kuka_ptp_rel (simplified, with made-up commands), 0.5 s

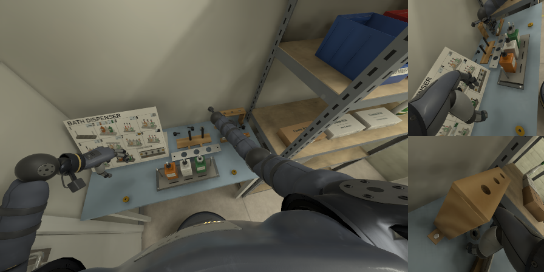R joints 36 8 -26 48 -17 -81 95, 616 -294 16, 0 0 -100, 25 -97 0, 45, tips 15 17 124, 24 77 125, 6 77 125, -10 41 66, -22 39 59. L joints -4 44 5 125 63 -79 -21, 411 275 215, 0 0 -100, -71 71 0, 62, tips 15 -8 125, 24 -85 125, 6 -85 125, -10 -40 66, -21 -39 60. Torso joints 898. Base. Camera 121 -16 739, 56 -13 -82, -23 -97 0

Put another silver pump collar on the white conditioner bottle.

R: PTP_REL {A1 0.11, A2 -0.10, A3 -0.03, A4 -0.37, A5 -0.04, A6 0.20, A7 0.09}
R: GRIP(21.2)
R: SET_thumb({thumb_x -0.1, thumb_y 12.2, thumb_z 0.0})
R: SET_index({index_x -1.0, index_y -12.1, index_z 0.0})
R: SET_middle({middle_x 0.0, middle_y -11.3, middle_z 0.1})
L: PTP_REL {A1 0.05, A2 0.00, A3 -0.03, A4 -0.09, A5 0.03, A6 0.01, A7 -0.04}
L: GRIP(61.5)
